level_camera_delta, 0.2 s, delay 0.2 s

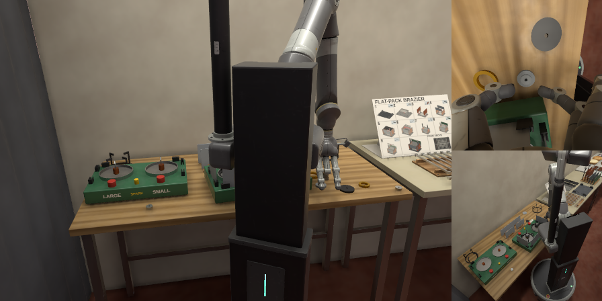R 378 607 1256, 0 100 0, -3 0 -100, 41, tips 0 -33 158, 30 125 156, 0 31 160, -30 125 157. Base. Camera 656, -1 36 93, 100 3 0

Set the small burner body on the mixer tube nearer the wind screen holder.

R499523501500500501501t500500500m500501500r500499500 B500500500
